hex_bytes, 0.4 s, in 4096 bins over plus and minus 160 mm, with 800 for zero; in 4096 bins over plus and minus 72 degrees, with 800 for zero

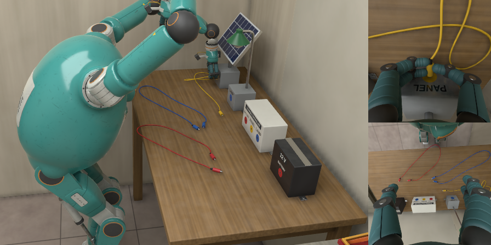R -31 559 1518, 0 100 0, -21 0 98, 126, tips 0 -75 146, 12 74 147, -12 74 147. L 178 912 2002, 8 100 2, -19 0 98, 6, tips 0 13 129, 12 -8 131, -12 -11 131. Base. Camera 952, 2 51 86, 100 -5 0

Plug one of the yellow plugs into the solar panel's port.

8008008008008008000008008008008008008008008008007C87FB802800800800FFF8007D77D28008277E180081F7E0800800800
